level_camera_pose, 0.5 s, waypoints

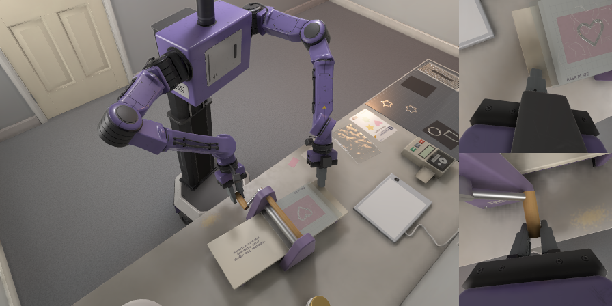R 26 922 548, 24 90 -37, -85 1 -53, 22. L 332 899 593, 8 85 -52, -99 1 -13, 0. Camera 1832, 0 78 63, 100 0 0
R507730387524590463415501447022 L583725398508585448401501487000

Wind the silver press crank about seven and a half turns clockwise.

R531732401522591464415500447013 L583730398506587450401500487000
